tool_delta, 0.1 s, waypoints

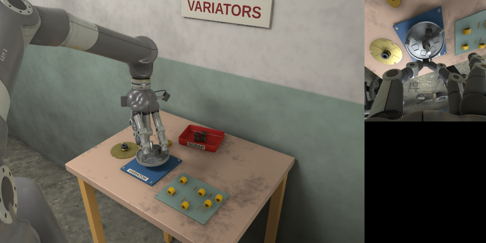R -149 558 847, -6 97 -22, 52 -15 -84, 9, tips 0 -16 175, 30 108 170, 0 16 177, -30 108 169. Camera 665, -1 50 87, 100 3 0

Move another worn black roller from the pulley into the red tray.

R571508453507511506491t500507497i500490506m500487495r500489506
